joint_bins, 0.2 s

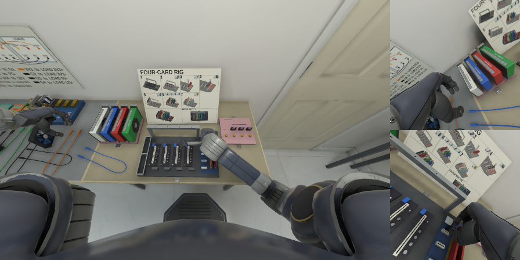R joints 41 20 -91 116 -9 -92 52, 391 -44 68, 0 0 -100, 100 -1 0, 0, tips 15 39 124, 16 56 125, 6 45 63, -10 42 56, -22 41 51. L joints 103 71 -72 92 81 -73 -17, 391 531 208, 0 0 -100, -100 0 0, 37, tips 15 -21 124, 24 -73 125, 7 -73 125, -10 -40 66, -22 -39 60. Torso joints 619. Base. Head 0 57. Camera 102 2 646, 54 0 -84, 0 -100 0

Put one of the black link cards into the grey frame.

137 123 116 127 117 132 134 0 128 128 128 128 128 128 128 128 128 128 128 128 128 128 128 128 128 128 128 128 128 128 98 128 128 128 128 128 128 128 128 128 128 128 128 128 128 128 128 128 128 128 128 128
